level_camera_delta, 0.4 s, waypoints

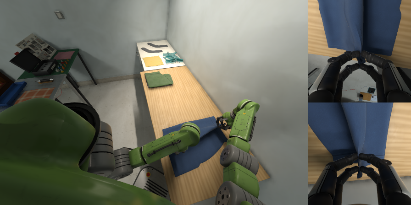R 496 705 347, -4 100 8, -24 -9 97, 0, tips 18 -9 144, 18 5 142, -18 7 143, -18 -9 144. L 132 663 186, -5 99 9, 30 11 -95, 0, tips 18 10 145, 18 -6 143, -18 -7 144, -18 8 144. Base. Camera 1604, 0 78 62, 100 0 0

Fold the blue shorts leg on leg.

R496500519500500500500t500519489i500475485m500472484r500529483 L500500500500500500500t500478488i500527483m500529482r500472483 B486486502
